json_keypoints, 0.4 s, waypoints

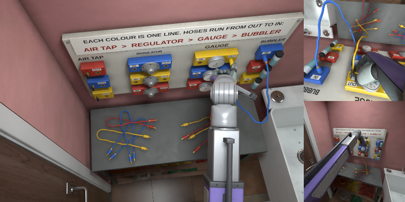R 739 -274 443, 76 -64 -9, 2 17 -99, 0, tips 17 46 121, 18 61 122, 7 33 71, -8 29 64, -17 31 57. Base. Camera 327 128 1277, 38 -9 -92, -24 -97 0
{"arm": {"points": [648.1, -197.0, 454.4, 739.2, -275.8, 453.2, 739.7, -272.4, 433.5], "thumb": [16.7, 45.8, 120.9], "index": [18.4, 60.8, 122.2], "middle": [6.7, 33.1, 71.2], "ring": [-8.1, 28.8, 64.3], "little": [-17.0, 31.1, 56.7]}, "base": [0.0, 0.0, 0.000]}

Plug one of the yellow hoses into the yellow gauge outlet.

{"arm": {"points": [644.1, -196.0, 453.0, 735.4, -274.5, 451.8, 735.9, -271.2, 432.0], "thumb": [19.4, 70.1, 107.3], "index": [21.1, 34.8, 112.2], "middle": [7.0, 32.6, 70.3], "ring": [-8.6, 29.2, 63.1], "little": [-16.8, 31.1, 57.4]}, "base": [0.1, 0.0, 0.000]}
